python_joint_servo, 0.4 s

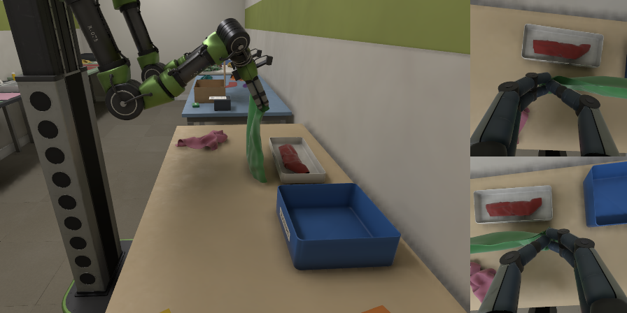R joints -4 9 116 39 -95 98, 578 -125 292, 43 0 -90, 0 -100 0, 0, tips 0 -7 145, 12 4 147, -12 6 146. L joints -6 9 116 38 -94 100, 578 111 292, 43 0 -90, 0 -100 0, 0, tips 0 4 141, 12 -5 143, -12 -6 144. Torso joints 733. Base. Camera 442 -1074 524, 5 91 -40, 100 -5 0
right.servo_j([-0.062, 0.157, 2.022, 0.674, -1.661, 1.710])
right.gripper.move(0.000)
right.move_thumb(0.000, -0.007, 0.145)
right.move_index(0.012, 0.004, 0.147)
right.move_middle(-0.012, 0.006, 0.146)
left.servo_j([-0.098, 0.160, 2.017, 0.655, -1.641, 1.737])
left.gripper.move(0.000)
left.move_thumb(0.000, 0.004, 0.141)
left.move_index(0.012, -0.005, 0.143)
left.move_middle(-0.012, -0.006, 0.144)
torso.move(0.733)
base.move(0.000, 0.000, 0.000)

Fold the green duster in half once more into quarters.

right.servo_j([-0.068, 0.034, 2.043, 0.677, -1.658, 1.718])
right.move_thumb(0.000, 0.021, 0.128)
right.move_index(0.012, -0.017, 0.134)
right.move_middle(-0.012, -0.016, 0.135)
left.servo_j([-0.104, 0.033, 2.039, 0.663, -1.633, 1.746])
left.move_thumb(0.000, -0.012, 0.132)
left.move_index(0.012, 0.009, 0.136)
left.move_middle(-0.012, 0.009, 0.137)
